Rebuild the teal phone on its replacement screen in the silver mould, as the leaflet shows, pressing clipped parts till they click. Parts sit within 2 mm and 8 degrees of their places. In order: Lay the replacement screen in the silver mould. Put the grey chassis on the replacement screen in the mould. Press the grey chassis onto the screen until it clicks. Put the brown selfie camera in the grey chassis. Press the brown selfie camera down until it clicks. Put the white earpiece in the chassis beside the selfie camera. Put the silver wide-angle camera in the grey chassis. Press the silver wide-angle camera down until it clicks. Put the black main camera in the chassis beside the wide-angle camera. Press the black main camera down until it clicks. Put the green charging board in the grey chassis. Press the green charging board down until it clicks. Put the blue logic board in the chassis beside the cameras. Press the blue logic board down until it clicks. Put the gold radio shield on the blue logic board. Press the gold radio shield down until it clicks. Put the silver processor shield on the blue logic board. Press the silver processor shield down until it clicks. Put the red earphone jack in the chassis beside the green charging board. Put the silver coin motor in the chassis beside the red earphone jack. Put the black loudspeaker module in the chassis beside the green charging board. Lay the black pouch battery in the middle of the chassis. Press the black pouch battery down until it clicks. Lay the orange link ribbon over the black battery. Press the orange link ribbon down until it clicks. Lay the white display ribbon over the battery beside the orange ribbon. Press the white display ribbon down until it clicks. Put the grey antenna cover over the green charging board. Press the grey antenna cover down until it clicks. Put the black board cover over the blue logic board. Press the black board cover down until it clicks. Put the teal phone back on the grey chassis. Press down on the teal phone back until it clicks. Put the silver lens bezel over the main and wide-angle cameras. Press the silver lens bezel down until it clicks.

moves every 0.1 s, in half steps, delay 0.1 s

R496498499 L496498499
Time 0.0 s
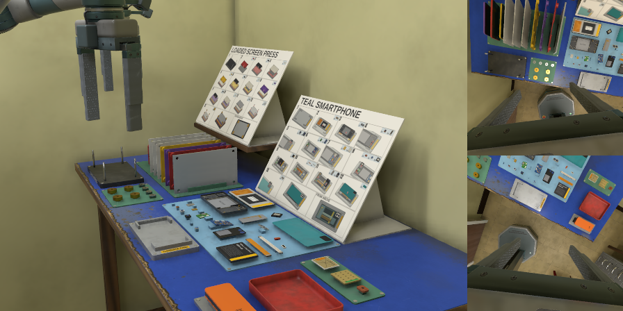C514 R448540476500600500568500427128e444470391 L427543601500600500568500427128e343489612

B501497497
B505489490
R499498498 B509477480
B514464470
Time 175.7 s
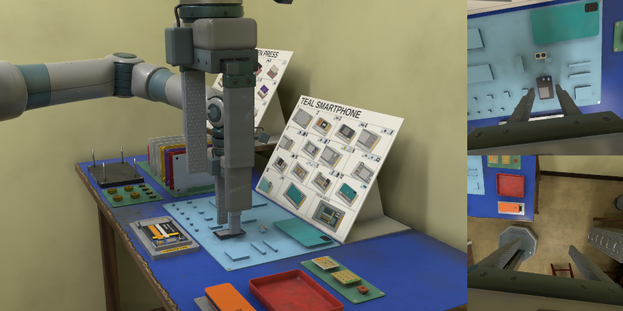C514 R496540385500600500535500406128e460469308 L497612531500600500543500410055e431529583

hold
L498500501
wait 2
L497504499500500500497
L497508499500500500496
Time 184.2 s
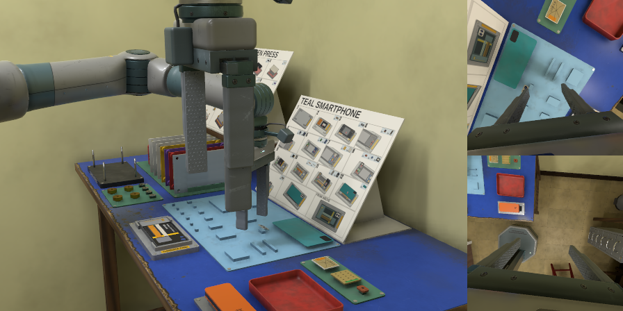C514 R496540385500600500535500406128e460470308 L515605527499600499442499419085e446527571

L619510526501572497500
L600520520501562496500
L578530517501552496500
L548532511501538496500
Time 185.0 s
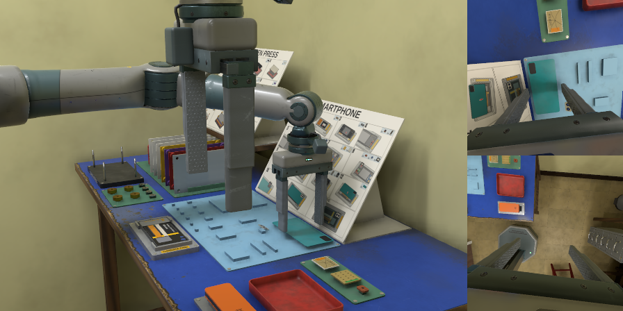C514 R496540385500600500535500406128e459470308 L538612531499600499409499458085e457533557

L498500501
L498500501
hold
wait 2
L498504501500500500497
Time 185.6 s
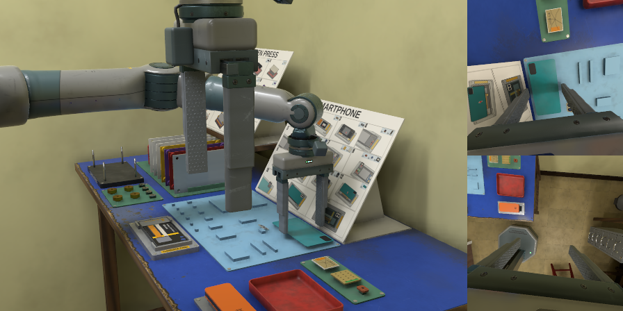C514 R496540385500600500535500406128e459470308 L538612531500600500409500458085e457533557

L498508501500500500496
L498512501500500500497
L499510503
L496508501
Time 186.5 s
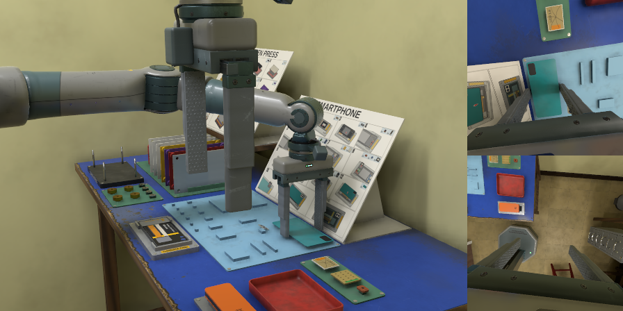C514 R496540385500600500535500406128e459470308 L538614532500600500409500458079e457535557

hold
L498498501500500500497
hold
L498498501500500500497
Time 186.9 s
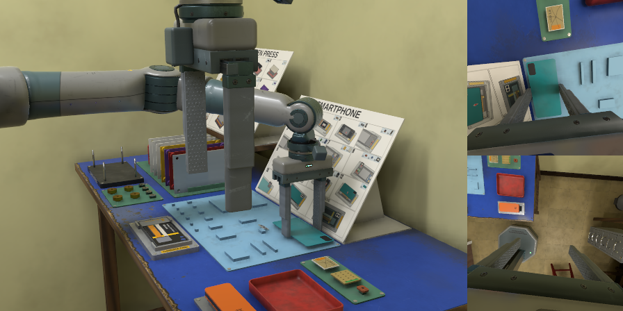C514 R496540385500600500535500406128e459470308 L538614532500600500409500458072e457535557

hold
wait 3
L496484501
L489468500
Re506498504 L464448500e480464528
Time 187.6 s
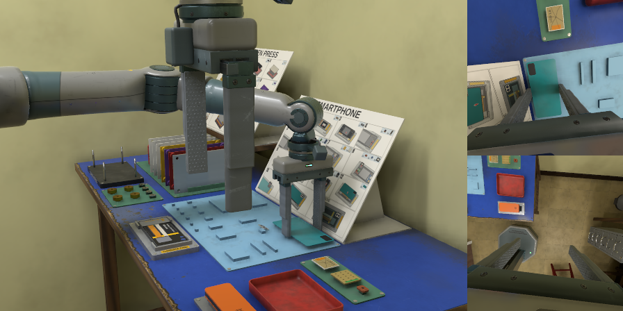C514 R496540385500600500535500406128e459470308 L538613532500600500409500458071e457534558

L434438498
L400446499
L374462497
L360480498e418480586
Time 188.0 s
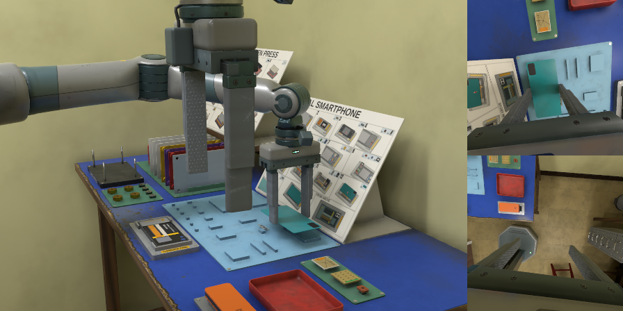C514 R496540385500600500535501406128e460470308 L526605531501600500409501458071e449528568

L353490496
L351496497
L348498496
L348498496
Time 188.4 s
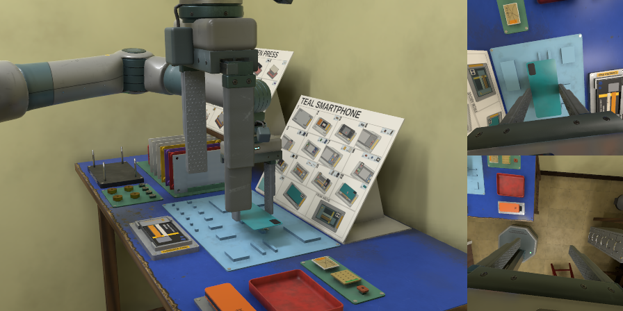C514 R496540385499600500535501406128e460470308 L505604531501600500409501458071e435526580

L348498496e411498561
L348500496e413492554
L348500496
L354504496
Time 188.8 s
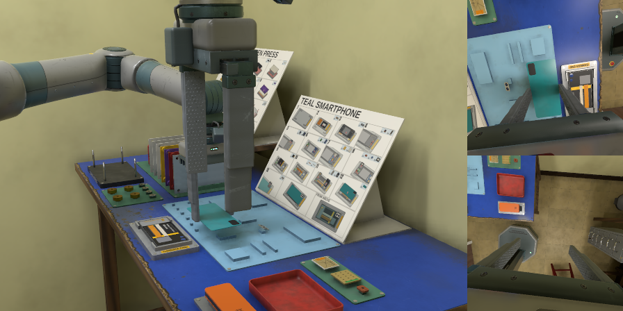C514 R496540385499600500535501406128e460470308 L482604530501600500409501458071e421525589

L363508495
L382518497
L406528497
L436530499
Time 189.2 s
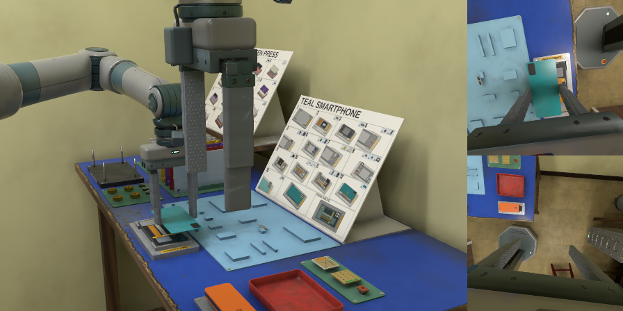C514 R496540385500600500535500406128e460470308 L464606529501600500409501458071e410527595

L463530498
L482520498
hold
L496504499
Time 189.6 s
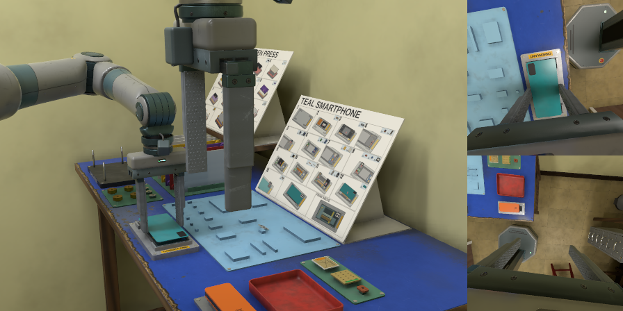C514 R496540386500600500535500406128e460470308 L459610529500600500409500458071e408529596

hold
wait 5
L497500499
L497502499
L497504499
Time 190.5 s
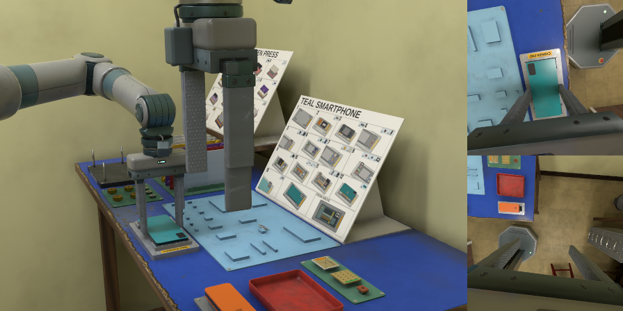C514 R496540385500600500535500406128e460470308 L459610529500600500409500458071e408529596

hold
hold
L500500500500500500504
hold
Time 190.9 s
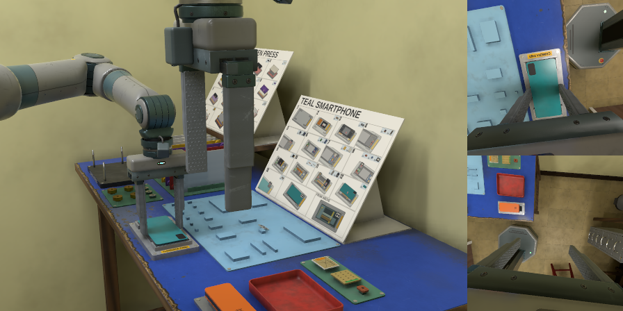C514 R496540385500600500535500406128e460470308 L459611529500600500409500458071e408530596

hold
hold
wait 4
L498492501
L498488501
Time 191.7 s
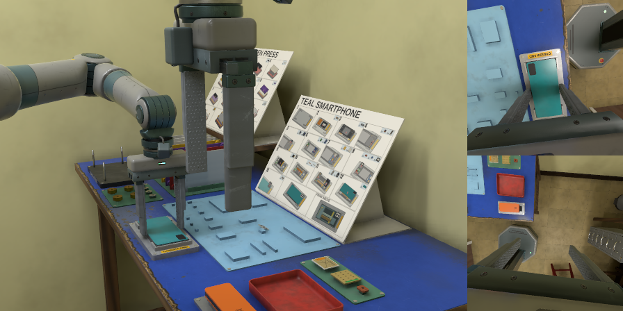C514 R496540385500600500535500406128e460470308 L459611529500600500409500458075e408530596

L498486501
L497490499500500500471
L497496499
L497500499
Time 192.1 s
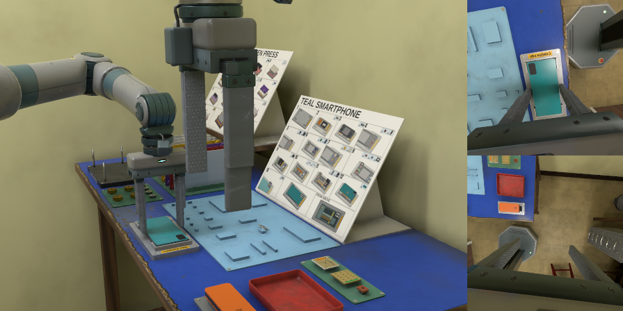C514 R496540385500600500535500406128e460470308 L459610529500600500409500458054e408529596

L498504501
L498506501
L498510501
L498514501
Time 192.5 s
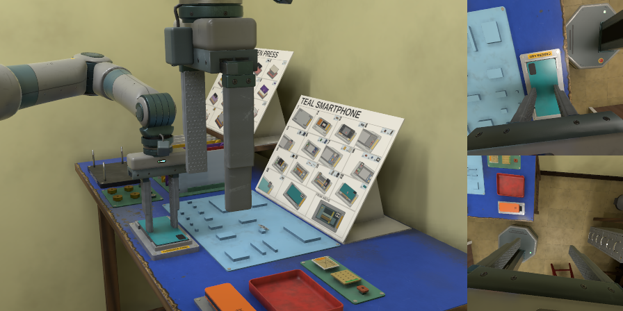C514 R496540385500600500535500406128e460470308 L459610529500600500409500458046e408529596

L497516499
L497520499
L497524499
L497526499
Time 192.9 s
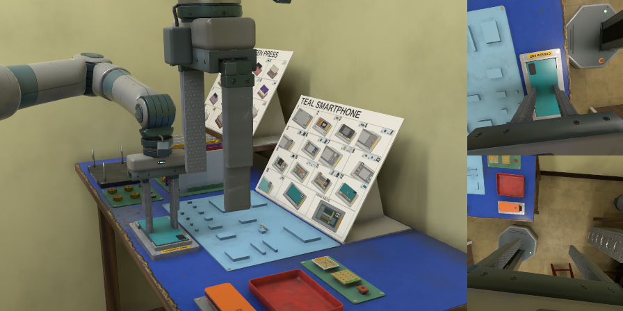C514 R496540385500600500535500406128e460470308 L459611529500600500409500458046e408530596

hold
hold
L498524501
hold
hold
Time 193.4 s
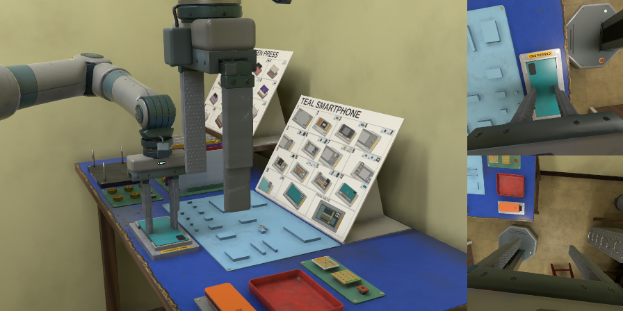C514 R496540385500600500535500406128e460470309 L459611529500600500409500458046e408530596

L498510501
L500496500500498500500
L511484502500488500500e508482497
L525472506499474503500e516476492
L541468509499462503500e522476490
L552472509499456503497
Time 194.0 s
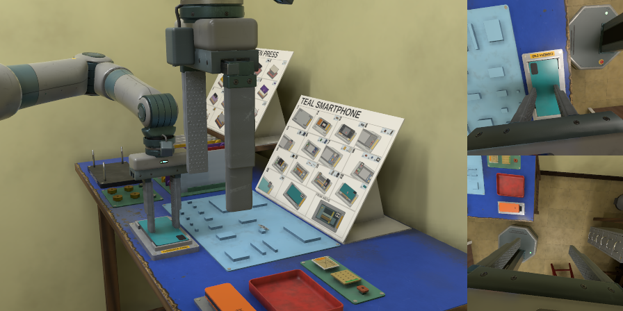C514 R496540386500600500535500406128e460470308 L461609530499600500413499452046e410527595

L561480511499452503500
L565488511499452504500
L566494513499450504500
L566496513501450504500
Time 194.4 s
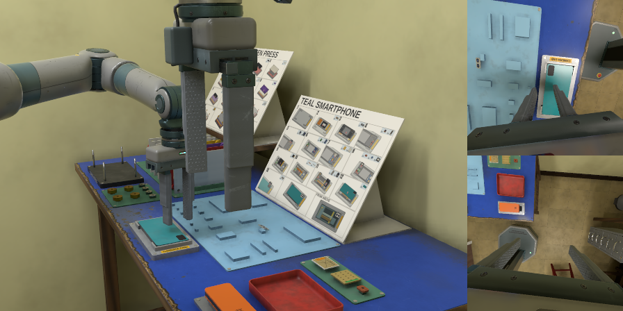C514 R496540385500600500535500406128e460470308 L471606531497600499427497432043e415526593

L566498513501450504500
L566498513501452504500
L566498513501452504500
L566498513501452504500
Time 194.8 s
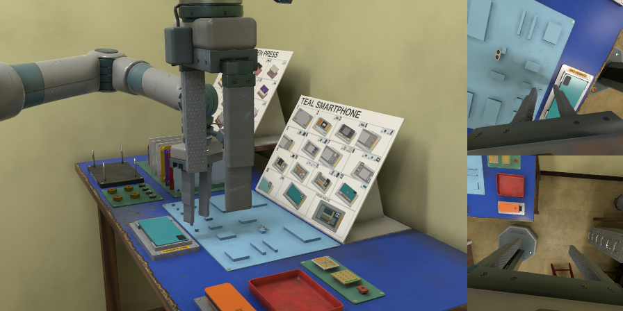C514 R496540385500600500535500406128e460470308 L481606533495600498447495415043e421527589

L566498513503452503500
L566498513503450503500e542500475
L566498513503452503500e543494472
L566498513501452504500
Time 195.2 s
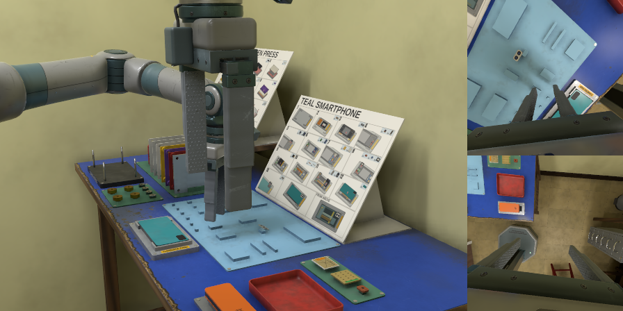C514 R496540385500600500535500406128e460470308 L491606535493600497471495404043e428527586

L566500513501452504500
L566500513503450503500
L566500513503450503500
L566502513503452503500
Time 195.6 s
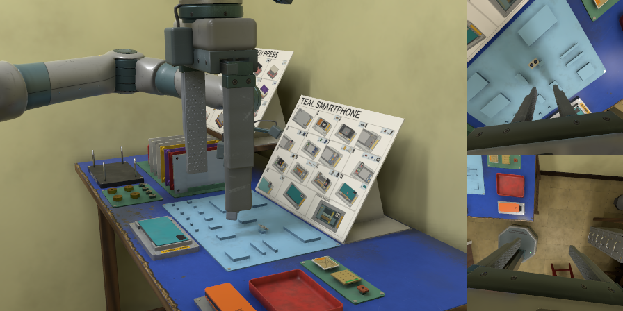C514 R496540385500600500535500406128e460470308 L501606537491600496497496400043e435527581

L566504513504452505500
L563508512504452505500
L560518513504452505500
L553526511506454504500
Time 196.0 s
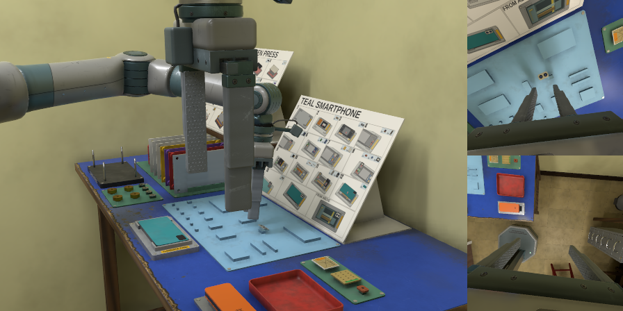C514 R496540385500600500535500406128e460470308 L512607539489599495522498402043e442528575

L537530508503462503500
L523528505503474501500e526514476
L510518503502484499500
L503510501
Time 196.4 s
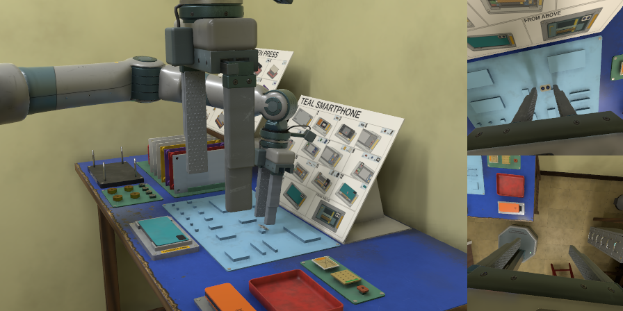C514 R496540385500600500535500406128e460470308 L518611541488599495541500409043e446531571

hold
hold
hold
hold
hold
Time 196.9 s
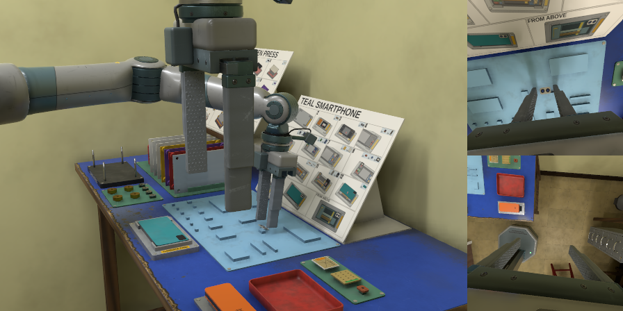C514 R496540385500600500535500406128e460470308 L518612541488599495543500410043e446530571

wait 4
L496494499495500510500
L493490498490500520500
L488490496485500531500
L485494495481502536500
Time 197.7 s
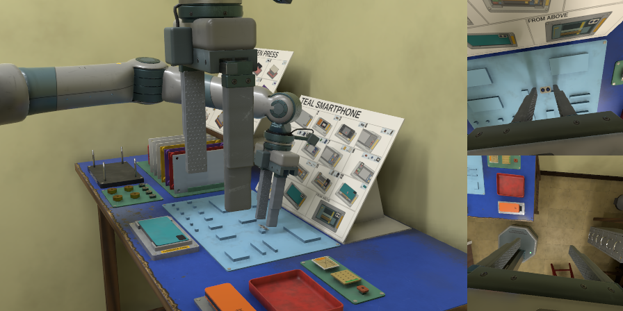C514 R496540385500600500535500406128e460470308 L518611541481598491543500410043e449531568

L483498493483502536500
L485502493485500531500
hold
L492502496495500510500
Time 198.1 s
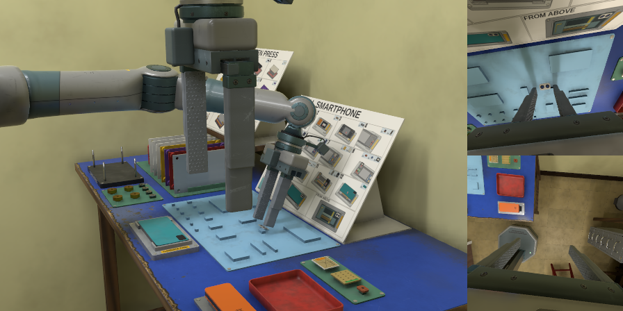C514 R496540385500600500535500406128e460470308 L516612540464592483542500409043e456536559

hold
hold
hold
hold
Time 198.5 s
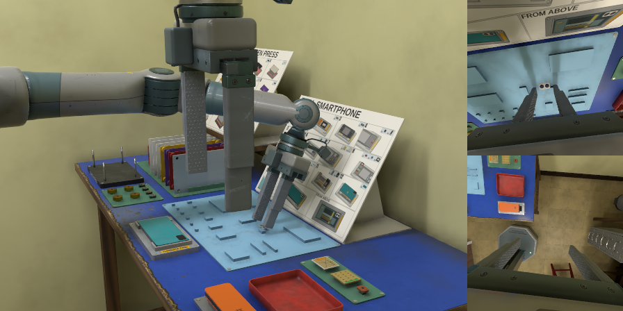C514 R496540385500600500535500406128e460470308 L516612539463591482542500409043e457536558

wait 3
L496502501500500500497
L496506501500500500496
L496510501500500500497
L498510501
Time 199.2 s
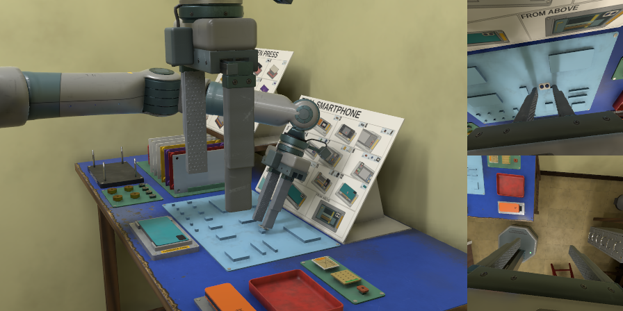C514 R496540385500600500535500406128e460470308 L516612539463591483542500409037e457537558

L498508501
L498506501
hold
hold
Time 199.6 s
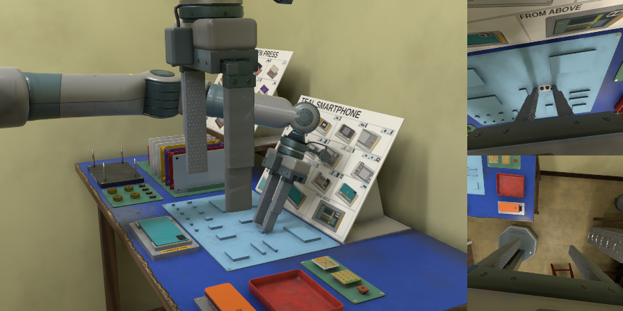C514 R496540385500600500535500406128e460470308 L516614539463591483542500409037e457538558

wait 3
L496498501500500500497
hold
hold
L496498501500500500497
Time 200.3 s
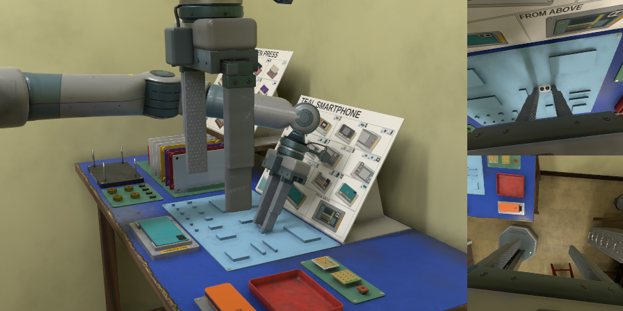C514 R496540385500600500535500406128e460470308 L516614539463591483542500409034e457538558

hold
L498498501499500498497
hold
hold
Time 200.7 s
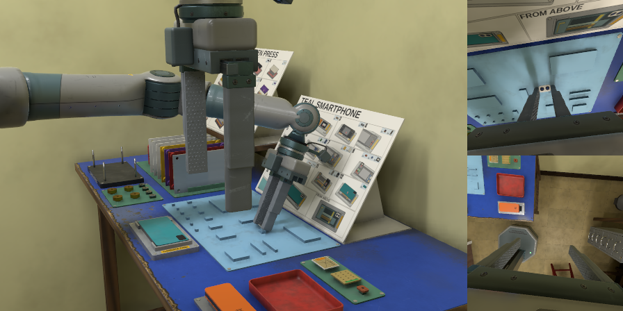C514 R496540385500600500535500406128e460470308 L516614540463591482542500409029e457538558

hold
hold
L493484498501500497500
L488468496502500495500
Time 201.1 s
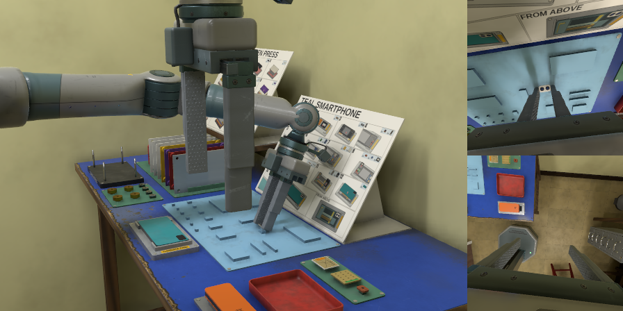C514 R496540385500600500535500406128e460470308 L516614540463591482542500409029e456537558

Re504498505 L470456487505500490500e465462546
L448454478508500487500e447454567
L425458467509500482500e429454582
L405470457510500480500e416460587
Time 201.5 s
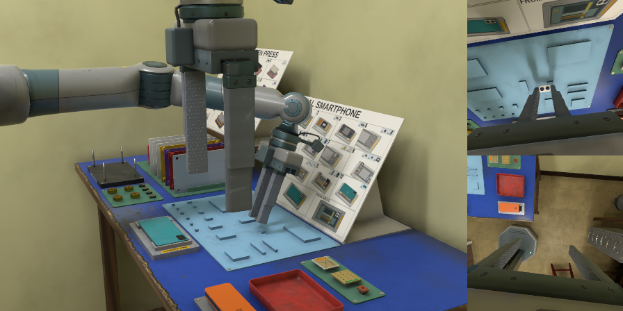C514 R496540385499600500535501406128e459470308 L510608537469594486542501409029e449531568

Re504498505 L389480448509500476500
L374490442510500473500
L366494437510500473500
L363498436512500473500
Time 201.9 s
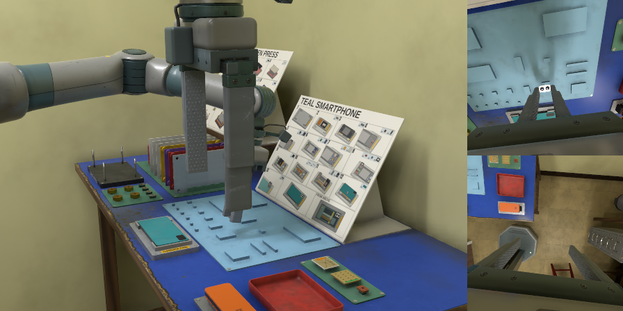C514 R496540385500600500535500406128e459470308 L493605529482598493542501409029e435525580

L368502438510500473500
L383506445509500476500
L403514453507500478500
L431520467505500485500
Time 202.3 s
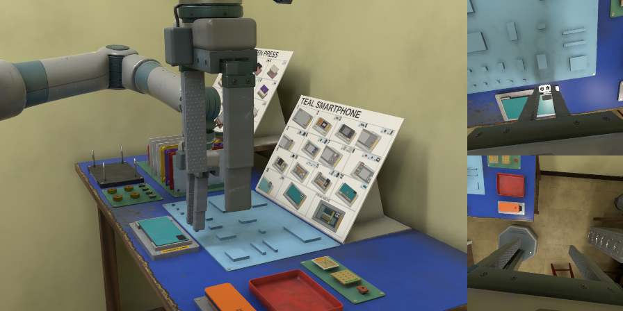C514 R496540385499600500535500406128e460470308 L475606520496600499542500409029e426524587

L457522479
L478516491501500496500
hold
hold
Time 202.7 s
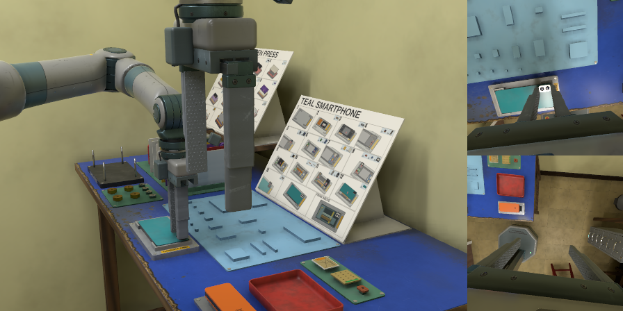C514 R496540385500600500535500406128e460470308 L470609518500600500542500409029e424526588

hold
hold
hold
L498500501
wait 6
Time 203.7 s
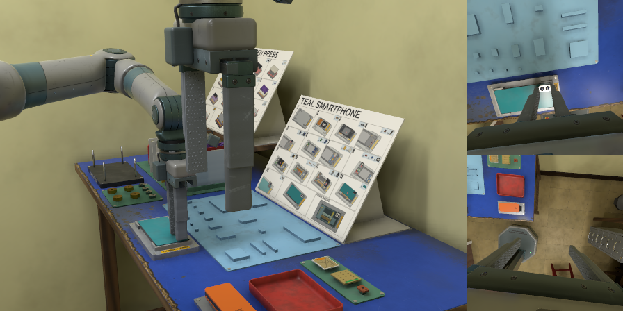C514 R496540385500600500535500406128e460470308 L470610518500600500542500409029e424526588

L497502499
L497504499
hold
L498504501
hold
L498500501500500500504
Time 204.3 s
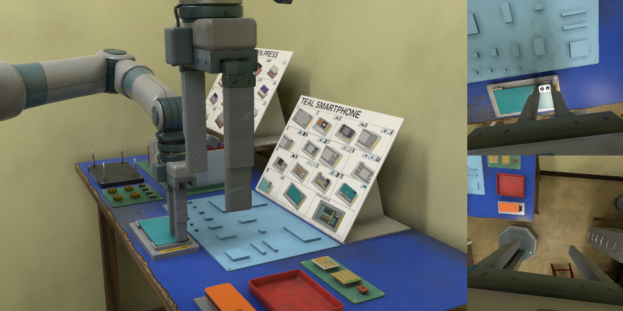C514 R496540385500600500535500406128e460470308 L470610517500600500542500409029e424527588

hold
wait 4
L498494501
L498490501
L503490503
